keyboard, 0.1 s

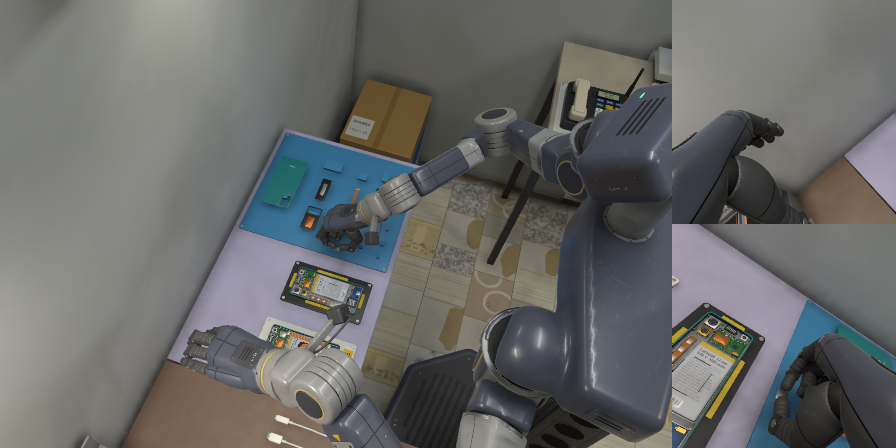R 47 1176 701, -3 99 -13, -95 1 30, 1, tips 18 34 106, 18 56 108, 6 44 71, -10 41 63, -21 40 57. L -119 871 320, -23 97 12, 85 26 -46, 96, tips 15 12 123, 21 -106 124, 4 -106 125, -12 -107 122, -28 -104 102. Base. Camera 2029, 3 84 55, 100 -4 0

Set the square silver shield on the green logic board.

R> a14 f2 s13 x1
